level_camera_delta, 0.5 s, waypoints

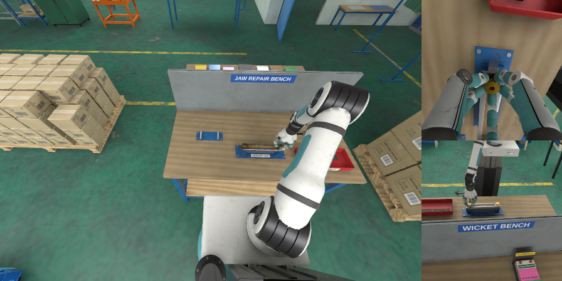R 460 846 535, 0 100 0, -76 0 -65, 27, tips 0 -22 147, 20 -7 148, 13 17 148, -12 17 148, -19 -6 148. Base. Camera 944, 0 83 56, 100 0 0

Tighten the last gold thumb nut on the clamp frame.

R500501500500603500482t500519491i477509485m487481486r514479485l523507485 B500499500
